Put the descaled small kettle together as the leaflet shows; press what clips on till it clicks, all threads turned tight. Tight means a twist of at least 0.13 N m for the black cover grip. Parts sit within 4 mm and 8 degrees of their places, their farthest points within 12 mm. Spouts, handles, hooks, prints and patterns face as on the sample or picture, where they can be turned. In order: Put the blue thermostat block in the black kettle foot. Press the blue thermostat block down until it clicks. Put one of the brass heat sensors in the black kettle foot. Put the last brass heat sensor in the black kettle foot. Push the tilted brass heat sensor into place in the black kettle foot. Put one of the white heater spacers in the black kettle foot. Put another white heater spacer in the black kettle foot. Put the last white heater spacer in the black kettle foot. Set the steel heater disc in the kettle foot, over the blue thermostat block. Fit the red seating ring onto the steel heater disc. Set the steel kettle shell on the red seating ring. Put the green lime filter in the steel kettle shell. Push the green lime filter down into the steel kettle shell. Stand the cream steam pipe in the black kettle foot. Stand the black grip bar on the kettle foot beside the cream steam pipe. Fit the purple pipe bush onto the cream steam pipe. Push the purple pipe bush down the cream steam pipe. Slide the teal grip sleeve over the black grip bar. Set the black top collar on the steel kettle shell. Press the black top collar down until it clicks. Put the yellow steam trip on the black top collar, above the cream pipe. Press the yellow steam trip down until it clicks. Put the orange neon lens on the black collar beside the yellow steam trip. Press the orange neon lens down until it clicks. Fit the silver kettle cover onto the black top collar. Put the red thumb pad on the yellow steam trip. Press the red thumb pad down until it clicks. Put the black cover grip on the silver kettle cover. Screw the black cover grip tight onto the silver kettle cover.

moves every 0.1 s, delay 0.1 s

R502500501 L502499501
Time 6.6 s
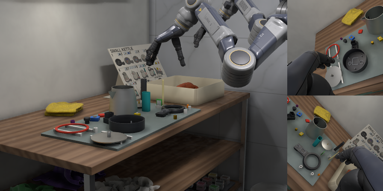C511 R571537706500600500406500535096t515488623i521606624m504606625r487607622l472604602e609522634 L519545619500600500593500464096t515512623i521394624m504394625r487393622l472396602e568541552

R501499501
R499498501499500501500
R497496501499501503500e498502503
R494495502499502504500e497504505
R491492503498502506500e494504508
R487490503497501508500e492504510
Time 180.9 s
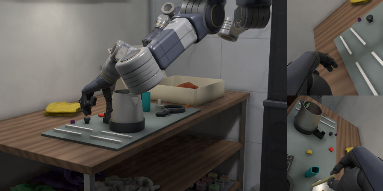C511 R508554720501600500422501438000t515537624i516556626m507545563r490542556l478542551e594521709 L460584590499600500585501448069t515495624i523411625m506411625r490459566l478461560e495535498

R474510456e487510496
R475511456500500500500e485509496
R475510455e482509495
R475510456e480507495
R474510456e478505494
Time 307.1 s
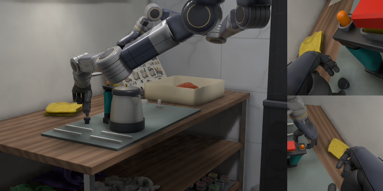C511 R482552690500600499401500515021t517522607i517572608m506543574r490541566l479539560e582521707 L442600661500600500515500401042t515482624i524424625m506424625r490459566l479461560e477541565

R503498504500504500500
hold
hold
hold
hold
hold
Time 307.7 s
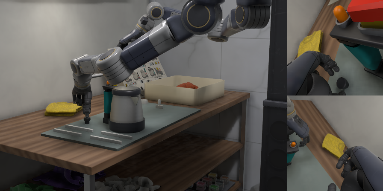C511 R483552692500600500402500520021t517522607i517572608m506543574r490541566l479539560e583521707 L442600661500600499515499401043t515482624i524424625m506424625r490459566l479461560e477541566

R501499498
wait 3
L501504499t500498500i500501500m500501500
L501508498t500494499i499503499m500503499r500500499l500500499
L501510498t500497500i500503500m500503500r500501500l500500499
L501509498t500497500
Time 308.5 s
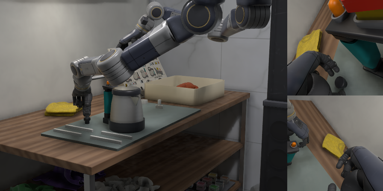C511 R483551692500600500402500520021t517522607i517572608m506543574r490541566l479539560e583521707 L442604661500600499515499401037t515478624i523426625m506427625r490460566l479461559e478542566

L501506499t501492499i500504500m500504500r500500498l500500498
Lt500499500i500501500m500501500r500499500l500500501
L501499499t500494499i500503500m500503499r500499499l501500500
Lt499504500i500500501m500499500r500500501l500500501
hold
Lt500505501i500499500l500500501
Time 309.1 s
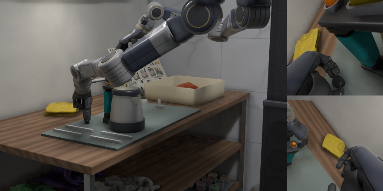C511 R483551692500600500402500520021t517522607i517572608m506543574r490541566l479539560e583521707 L442605661500600499515499401031t515475624i524429626m506429625r490460566l479461559e479543567

Ri499501502
Rt500495508i498508510
Rt501484516i498520516
Rt499472515i499527513
Rt500474508i501520506
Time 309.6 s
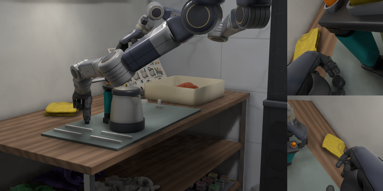C511 R483552692500600500402500520040t518511620i514588623m506543574r490541566l479539560e583521707 L442605661500600499515499401035t515478624i524428625m506428625r490460566l479461560e479543567

Rt499483501i501512499
Rt498492499
hold
hold
R500500498t500508501i500491500 Lt500494500i500505500m500504500
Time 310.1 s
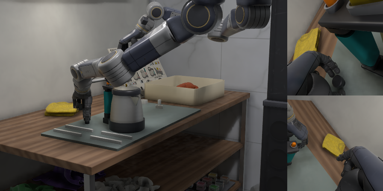C511 R483551692500600500402500520070t515488623i515603625m506543574r490541566l479539560e583521707 L442605661500600499515499401035t515478625i524428625m506428625r490460566l479461560e479543567

R500500497500499500500t500516502i500488501 L501498499
Rt500515501i500487500 L501492499t500494500i500505500m500504500
R500500498500499500500t500512500i500489500 L501482499t500495500i500505500m500504500
R500500498500498500500t500504500i500495500 L501468499t500496500i500505500m500504500
R500500498t500505500i500496500 L501457499t500496500i500506500m500504500
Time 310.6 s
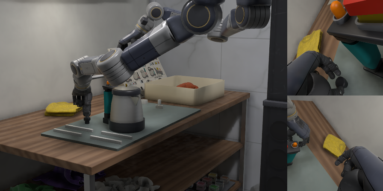C511 R483552691500600499402500518043t515506625i515585625m506543574r490541566l479539560e582521707 L442598661500600500515500401019t515470625i524436626m506435625r490460566l479461560e477540565

R500499498t500505500i500496500 L501450498t500495500i500506500m500504500e488479496
R500500497500499500500t500502500i500499500 L502448498t500495500i500506500m500504500e487476498
Rt500503500i500495500 L505448498t500495500i500506500m500504500e489477497
R499501497500498500500t499500500i500501500 L510450496t500495500i500506500m500504500
R494503491500492500500 L520456490500499500500t500495500i500506500m500504501
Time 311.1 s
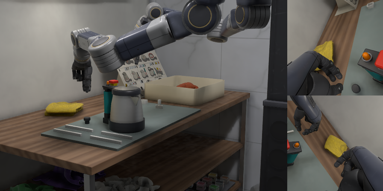C511 R482552691500600499401500515037t515510625i515581625m506543574r490541566l479539560e582521707 L444570660500600500515500401005t515463625i524445626m506441625r490460566l479461560e471529561

R490506484500486500500t500499500 L530464484t500495499m500504500
R488507480500483500500 L538475480500498500500t500495500m500505500e496495479
R486507480501482501500 L543484477499497499500m500506500
R486508480501482501500 L546490476499498499500t500499500i499502499m500501500
R487509480500482500500 L547493477500498499500t500494497i499504498m500502498r500500499l500500499
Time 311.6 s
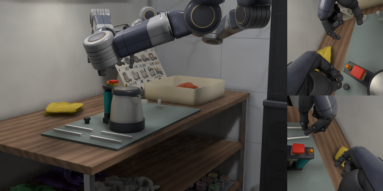C511 R475557681500600500401500485039t515510625i515583625m506543574r490541566l479539560e574524704 L464557649500600499519499402000t515458625i524449626m506448626r490460566l479461560e469528549

R487508480500482500500e481501492 L546494478500498500500t501489495i498506497m500504497r500500497l500500497
R487508480500483500500e480500491 L542494480500498500500t500494498i499503499m500502499l501500497
R487508480500483500500e479502489 L530499485t500497499m500501500r500500497
R487509480500482500500e478503487 L517505491499499499500r500500497l501499498
R487508481500483500500e478503486 L507504497r500499498
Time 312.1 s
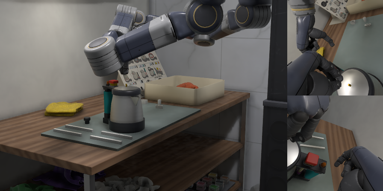C511 R467562670501600500412501452039t515510625i515583625m506543574r490541566l479539560e563525698 L482556640500600500523500403000t515457624i524449626m506448625r490460562l479461556e471532543

R488507483500484501500e479501487 Lt501496499r500499498l500499498
R492505487500488501500 L501500500
R496503492500492500500
R499501496
R500499498
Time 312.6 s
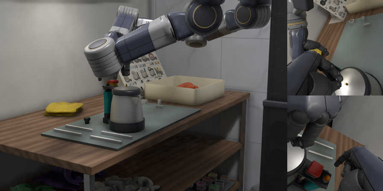C511 R463564665501600500423501436039t515510625i515583625m506543574r490541566l479539560e556525694 L483557640500600499523499403000t515457624i524449626m506448625r490459560l479460554e471532544

hold
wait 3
R502499500
R502499501
hold
hold
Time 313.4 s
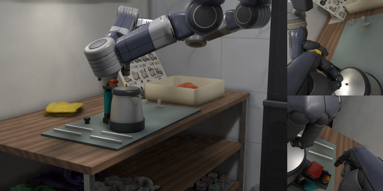C511 R463564665501600500423501436039t515510625i515583625m506543574r490541566l479539560e556525694 L483557640500600499522499403000t515457624i524449626m506448625r490459560l479460554e471532544

hold
R503499502500502500500 L500496500t501499500i500500499m500499500r500500501l500500501
R506497506500505500500 L498493501t500509501i501490501m501490501r500500502l500500502
R510494511500510500500 L497492501t500521501i501481501m500481501r500501505l500500503
R513492515500515500500 L494493503t500524500i500479500m500479500
R515491517500517500500 L480501510500501501500i499484499e498494505
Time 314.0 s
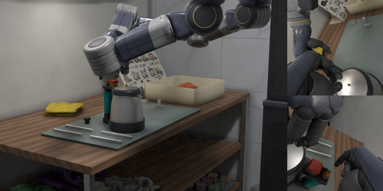C511 R465563669501600500416501445039t515510625i515583625m506543574r490541566l479539560e562525698 L481554641500600499522499403020t515470625i525436626m506434626r491460564l479460557e470530545

R515491518500518500500 L465509518500503500500r500500502l500501501e498496509
R515491519500518500500e520495512 L456513522500503500500e499499514
R515490519500518500500e519494511 L453514523501502500500l500501501e500499518
R515490519500517500500e518494509 L454515522501502501500l500500501e500499521
R515491518500517500500 L456518521501503501500l500500501e501499524
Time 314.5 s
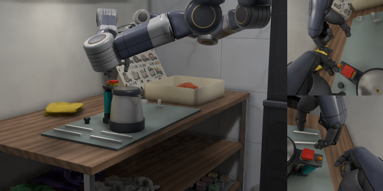C511 R473558679500600500403500477039t515510625i515583625m506543574r490541566l479539560e573523704 L460560652501600499518499402043t515483624i524424625m506424625r491460566l478461559e469528553

R516490517500518500500 L461527519
R516490517500518500500 L468536516501502501500
R515491517500517500500 L480545510
R513491516500516500500 L489550505
R510493512500512500500 L496553501e511519508
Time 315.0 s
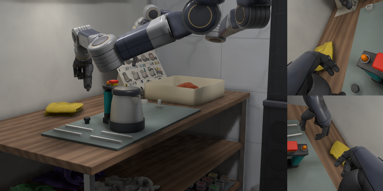C511 R481553689500600499400500510039t515510625i515583625m506543574r490541566l479539560e582521707 L443579661500600499514499401044t515483624i524424625m506424625r491460566l478461559e473534563

R506496507500508500500 L500550499e510517507
R504498503 L501537498
L501524499
L501511499
hold
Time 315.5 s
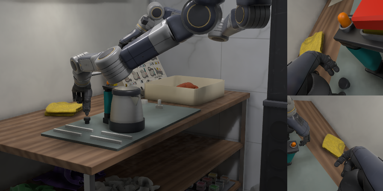C511 R483551692500600499402500520039t515510625i515583625m506543574r490541566l479539560e583520707 L442600661500600500514500401044t515483624i524424625m506424625r491460566l478461559e477541565

hold
hold
L501499499
hold
hold
R500499498
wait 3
